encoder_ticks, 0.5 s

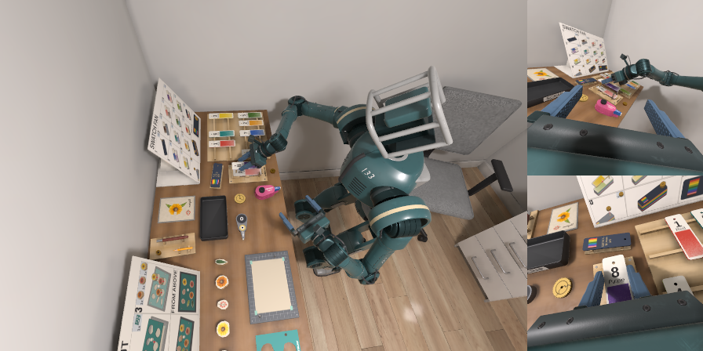R joints 60 49 -67 120 -150 79 66, 534 -188 71, 73 0 -68, 0 -100 0, 41. L joints 0 14 10 142 -98 73 -26, 361 104 186, 46 -89 -7, -88 -46 9, 110. Torso joints 297. Base. Camera 585 491 1004, -13 -54 -83, -99 12 7
2730,2606,1288,3413,344,2947,2800,41,2050,2213,2165,3668,929,2874,1757,110,297,0,0,2048

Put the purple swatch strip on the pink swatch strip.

2723,2594,1281,3418,330,2957,2812,32,2050,2213,2165,3668,929,2874,1757,110,297,0,0,2048
